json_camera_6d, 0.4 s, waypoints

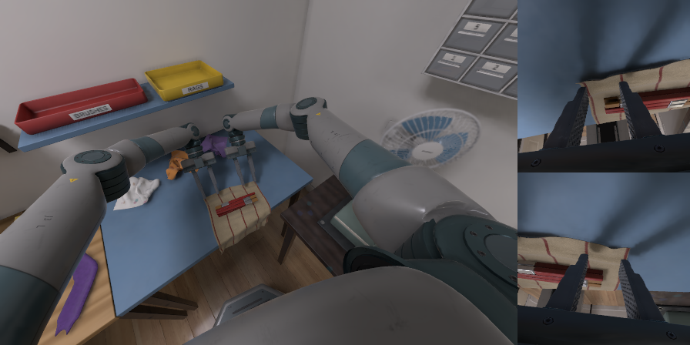R -46 36 783, 23 94 24, 92 -29 25, 44. L -205 89 736, 27 93 24, 90 -34 29, 44. Base. Head -23 49. Camera 650, 0 -65 -76
{"right": {"position": [-0.046, 0.036, 0.783], "rotation": [-0.305, -0.159, 0.939, 0.923, -0.293, 0.250], "gripper": 0.044}, "left": {"position": [-0.205, 0.089, 0.736], "rotation": [-0.349, -0.133, 0.928, 0.896, -0.337, 0.289], "gripper": 0.044}, "base": [0.000, 0.000, 0.000], "head": [-0.395, 0.858]}

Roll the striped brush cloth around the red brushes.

{"right": {"position": [-0.048, 0.045, 0.793], "rotation": [-0.305, -0.160, 0.939, 0.923, -0.293, 0.249], "gripper": 0.044}, "left": {"position": [-0.203, 0.098, 0.746], "rotation": [-0.350, -0.134, 0.927, 0.896, -0.337, 0.289], "gripper": 0.044}, "base": [0.000, 0.000, -0.001], "head": [-0.395, 0.858]}
